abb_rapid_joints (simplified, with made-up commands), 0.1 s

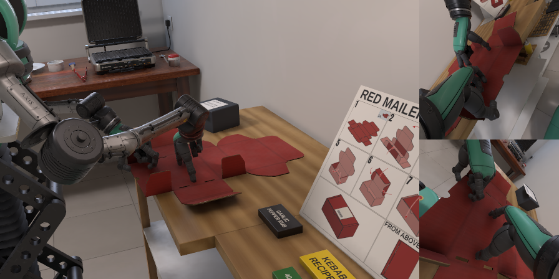R joints 34 30 -46 88 72 -65 -60, 452 -59 15, 8 2 -100, 1 100 2, 96, tips 15 -9 123, 23 104 125, 6 105 125, -10 40 66, -22 39 59. L joints -6 24 -39 120 1 -55 16, 338 17 1, 10 -6 -99, -85 52 -11, 32, tips 18 -14 108, 16 -78 107, 6 -44 74, -10 -40 66, -22 -39 60. Torso joints 305. Base. Camera 199 -1184 543, 25 90 -36, 95 -30 -8
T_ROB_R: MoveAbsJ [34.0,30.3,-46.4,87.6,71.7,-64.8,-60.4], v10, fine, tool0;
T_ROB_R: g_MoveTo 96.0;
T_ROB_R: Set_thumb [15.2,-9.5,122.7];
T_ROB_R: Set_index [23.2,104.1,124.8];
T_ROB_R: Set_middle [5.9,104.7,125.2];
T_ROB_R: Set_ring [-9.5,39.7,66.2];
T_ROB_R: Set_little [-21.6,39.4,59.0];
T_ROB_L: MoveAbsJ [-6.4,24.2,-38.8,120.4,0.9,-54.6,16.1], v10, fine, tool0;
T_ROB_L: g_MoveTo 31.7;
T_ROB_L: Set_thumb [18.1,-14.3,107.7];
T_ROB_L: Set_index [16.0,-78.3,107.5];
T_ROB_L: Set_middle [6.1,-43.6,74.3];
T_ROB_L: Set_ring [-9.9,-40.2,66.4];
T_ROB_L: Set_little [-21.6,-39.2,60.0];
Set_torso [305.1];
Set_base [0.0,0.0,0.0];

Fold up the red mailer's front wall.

T_ROB_R: MoveAbsJ [33.9,29.9,-47.0,86.2,71.4,-64.9,-60.9], v80, fine, tool0;
T_ROB_R: g_MoveTo 83.4;
T_ROB_R: Set_thumb [17.9,-5.6,123.8];
T_ROB_R: Set_index [23.1,104.1,124.9];
T_ROB_R: Set_middle [6.9,98.7,126.3];
T_ROB_R: Set_ring [-9.5,39.7,66.3];
T_ROB_R: Set_little [-21.3,39.5,58.2];
T_ROB_L: MoveAbsJ [-5.4,24.1,-38.6,121.1,1.8,-55.9,15.7], v50, fine, tool0;
T_ROB_L: g_MoveTo 28.4;
T_ROB_L: Set_thumb [14.2,-17.3,105.6];
T_ROB_L: Set_index [16.0,-78.4,107.5];
T_ROB_L: Set_middle [6.1,-43.6,74.6];
T_ROB_L: Set_ring [-9.8,-40.2,66.8];
T_ROB_L: Set_little [-21.4,-39.2,60.0];
Set_base [0.1,-0.1,0.0];
